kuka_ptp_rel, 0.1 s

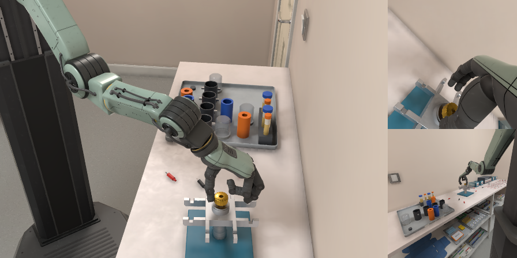R joints -14 37 64 23 -73 -47, 739 253 148, 6 -5 -100, 52 85 -1, 68, tips 14 7 148, 31 95 150, 9 95 150, -13 49 79. Torso joints 816. Base. Camera 1317 -231 883, -68 44 -58, 54 84 0

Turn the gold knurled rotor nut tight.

PTP_REL {A1 -0.37, A2 1.21, A3 -2.21, A4 -0.04, A5 1.06, A6 -0.05}
GRIP(62.2)
SET_thumb({thumb_x 1.0, thumb_y 1.8, thumb_z 0.3})
SET_base({forward -0.3, left 0.0, turn_left 0.07})
